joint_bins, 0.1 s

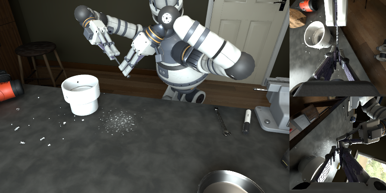R joints 136 18 95 75 -34 -58 40, 434 124 174, -11 86 -49, -18 47 86, 8. L joints 154 66 91 113 -67 -79 -23, 419 205 141, 47 -40 -79, -88 -32 -36, 5. Torso joints 369. Camera 738 812 460, -46 -70 -54, -84 55 0

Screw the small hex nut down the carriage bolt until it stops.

134 129 119 131 138 134 169 1 128 128 128 128 128 128 128 0 128
